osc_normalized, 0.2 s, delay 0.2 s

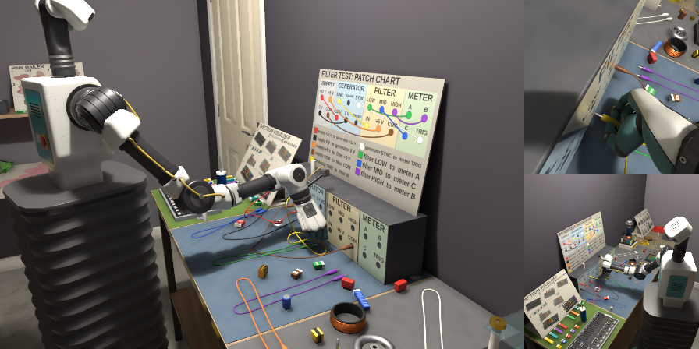R 528 -482 36, 40 20 -90, -32 -88 -34, 1, tips 19 35 106, 19 56 108, 7 45 62, -10 43 56, -23 42 51. Base. Camera -386 -1209 637, 64 70 -32, 73 -69 -3

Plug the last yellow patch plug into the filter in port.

[0.010, -0.003, 0.001, 0.001, 0.001, 0.007, 1.00, 0.000, 0.000, 0.000, 0.000, 0.000, 0.000, 0.000, 0.000, 0.000, 0.000, 0.000, 0.000, 0.000, 0.000, 0.000, 0.000, 0.000, 0.000]
